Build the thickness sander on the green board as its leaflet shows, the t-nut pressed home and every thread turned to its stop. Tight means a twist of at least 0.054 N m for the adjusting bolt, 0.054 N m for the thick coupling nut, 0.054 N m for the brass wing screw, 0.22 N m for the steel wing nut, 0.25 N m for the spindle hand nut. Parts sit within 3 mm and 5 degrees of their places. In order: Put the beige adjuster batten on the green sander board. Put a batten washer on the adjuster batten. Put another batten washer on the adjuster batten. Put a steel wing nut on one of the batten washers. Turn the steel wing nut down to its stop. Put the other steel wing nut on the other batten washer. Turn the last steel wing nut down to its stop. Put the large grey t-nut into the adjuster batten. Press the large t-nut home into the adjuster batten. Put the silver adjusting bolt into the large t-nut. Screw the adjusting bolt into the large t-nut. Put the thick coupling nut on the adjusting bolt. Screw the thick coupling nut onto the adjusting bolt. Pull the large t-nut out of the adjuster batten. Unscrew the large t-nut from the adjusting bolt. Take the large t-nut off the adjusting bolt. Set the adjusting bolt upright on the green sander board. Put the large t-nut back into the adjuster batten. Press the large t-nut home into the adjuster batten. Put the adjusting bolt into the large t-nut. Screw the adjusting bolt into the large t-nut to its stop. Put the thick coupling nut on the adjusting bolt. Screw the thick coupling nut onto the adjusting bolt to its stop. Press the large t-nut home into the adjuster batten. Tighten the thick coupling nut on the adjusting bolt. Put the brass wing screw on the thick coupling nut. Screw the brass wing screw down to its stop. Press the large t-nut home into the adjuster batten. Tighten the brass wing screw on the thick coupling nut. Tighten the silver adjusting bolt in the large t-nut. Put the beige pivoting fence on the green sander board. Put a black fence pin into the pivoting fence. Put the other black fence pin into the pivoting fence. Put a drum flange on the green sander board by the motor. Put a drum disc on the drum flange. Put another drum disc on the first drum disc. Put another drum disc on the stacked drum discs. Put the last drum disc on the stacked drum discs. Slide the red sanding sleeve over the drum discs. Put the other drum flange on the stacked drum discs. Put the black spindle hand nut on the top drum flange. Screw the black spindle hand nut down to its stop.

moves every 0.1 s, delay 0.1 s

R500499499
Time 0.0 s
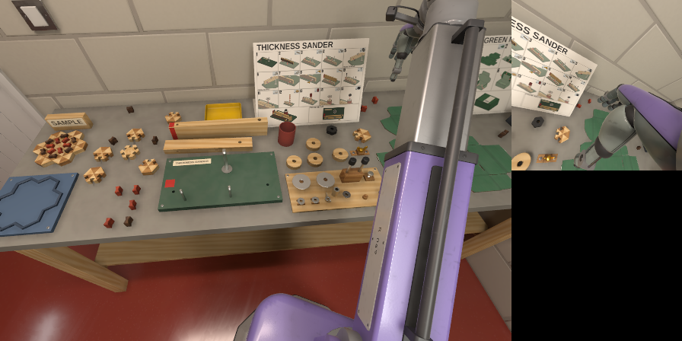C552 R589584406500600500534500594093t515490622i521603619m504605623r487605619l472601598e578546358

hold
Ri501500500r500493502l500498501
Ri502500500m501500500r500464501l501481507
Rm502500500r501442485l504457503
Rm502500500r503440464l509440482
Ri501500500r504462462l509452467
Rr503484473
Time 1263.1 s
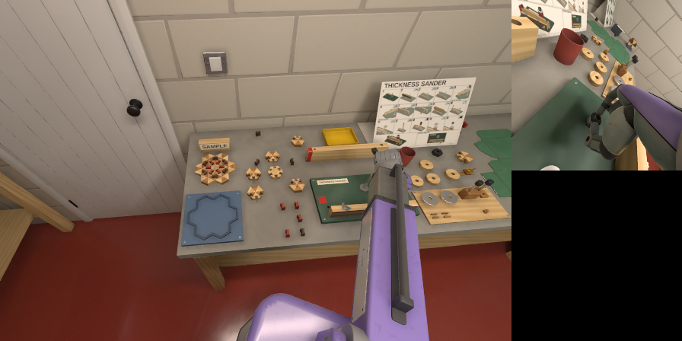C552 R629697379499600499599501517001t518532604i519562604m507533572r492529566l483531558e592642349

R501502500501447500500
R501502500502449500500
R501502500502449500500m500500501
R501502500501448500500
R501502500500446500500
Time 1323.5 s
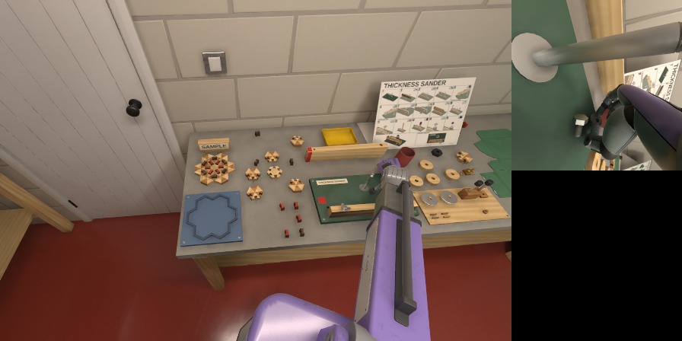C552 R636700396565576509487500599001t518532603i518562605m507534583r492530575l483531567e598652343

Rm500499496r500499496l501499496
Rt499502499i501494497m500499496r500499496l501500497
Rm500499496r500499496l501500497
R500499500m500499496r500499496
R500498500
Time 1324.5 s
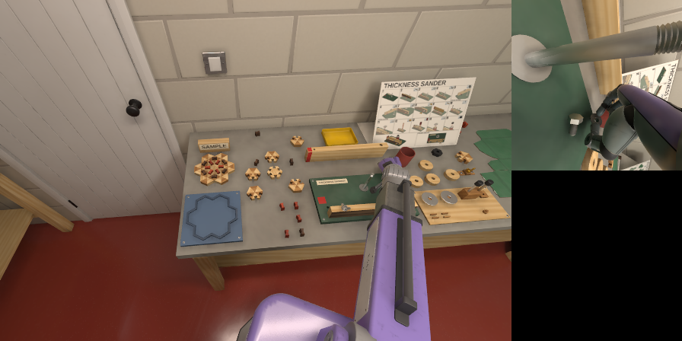C552 R636698396565576509486500599000t518532604i518563605m507532573r492528567l483531558e598651343

hold
hold
hold
R500496499
R500492499
R500488499
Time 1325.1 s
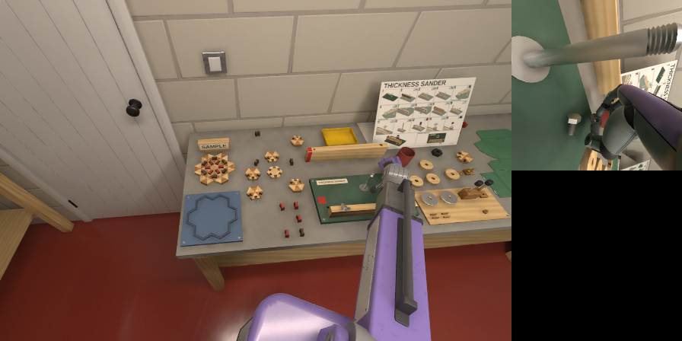C552 R636697395565576509487500599000t518532604i518563605m507533571r492528565l483531557e598650342

R500486499499501500500
R499485496498504499500
R498484492496508498500
R498487490493513497500
R498490489491516496500
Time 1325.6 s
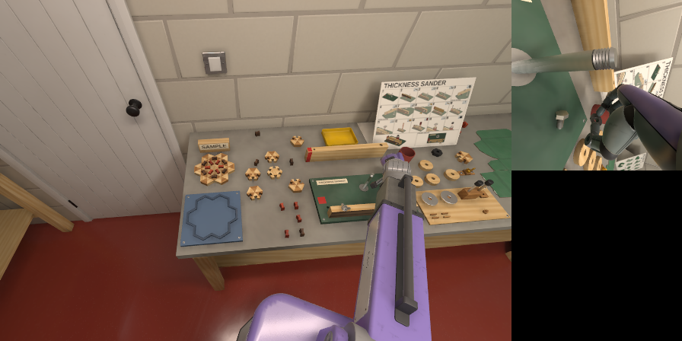C552 R635690393566575501494504600000t518532604i518562605m507533571r492528565l483531557e596644343

R498494489490518496500
R498494488490519495500
R498495488490520495500
R498496487490519495500
R498497486490519495500
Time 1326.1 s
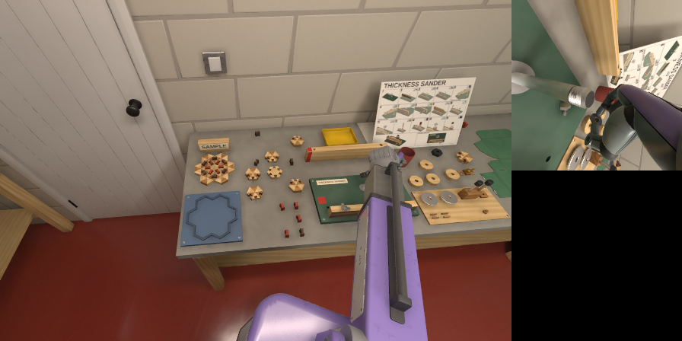C552 R634687387566568468526519595000t518532604i518562605m507533571r492528565l483531557e588641352

R498497486490519495500
R498498486489519496500
R498498486489519496500
R498499486489519496500
R499499486489519495500
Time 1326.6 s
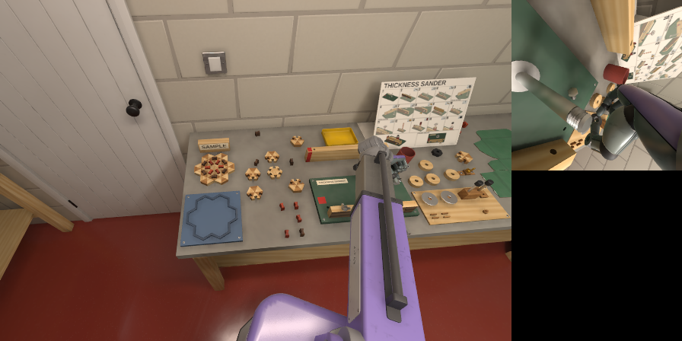C552 R633686379556555438555531577000t518532604i518562605m507533571r492528565l483531557e584642363

R499500486489519496500
R499501486490519496500
R500501485490519496500
R500502485489519496500i501493496r499501498l501500501
R500503486489520496500
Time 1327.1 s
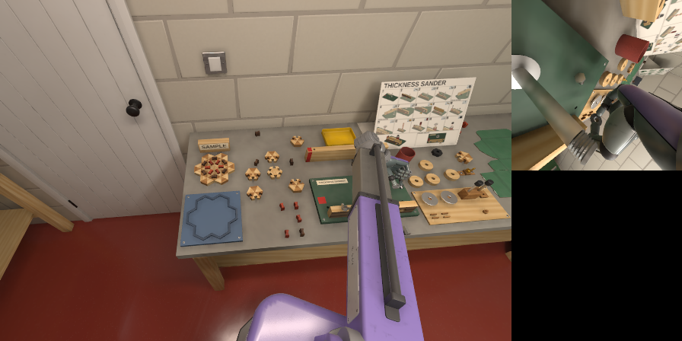C552 R632686371535539415579537550000t518532604i518562605m507533571r492528565l483531557e586646374

R500504486489519496500
R500507486490518496500
R501509487491516497500
R501513489495510498500
R500516491
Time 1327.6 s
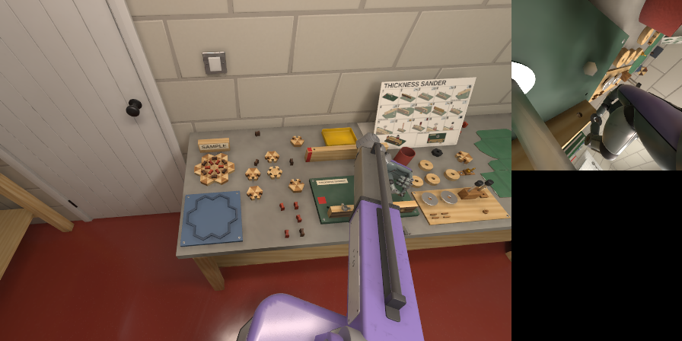C552 R631688364510523403591537518000t518532604i518562605m507533571r492529565l483531557e593656383

R500511494499501500500
hold
hold
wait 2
R499503498500499500500
R497507497500498500500
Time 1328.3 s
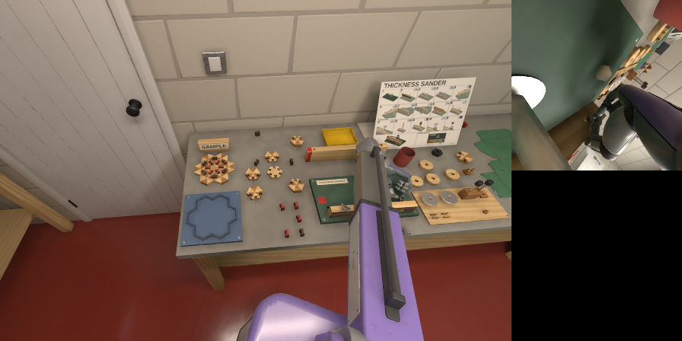C552 R631692362508522403592536516000t518532604i518562605m507533571r492529565l483531557e594661383

R497509496
R498507496500498501500
R500504497
R502501496
R503499496
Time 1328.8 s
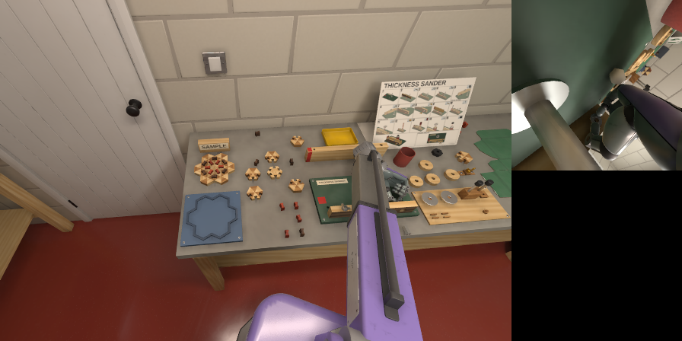C552 R630696361511521403591537518000t518532604i518562605m507533571r492529565l483531557e593664381

R503499495
R502499496
R501499496
R501499496t498501499
R501499495
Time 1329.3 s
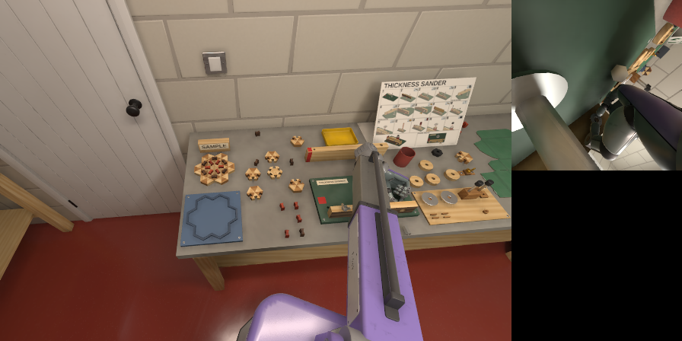C552 R631696360511521403591537518000t518532604i518562605m507533571r492529565l483531557e593664380

hold
hold
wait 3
R501499498
R501499497
hold
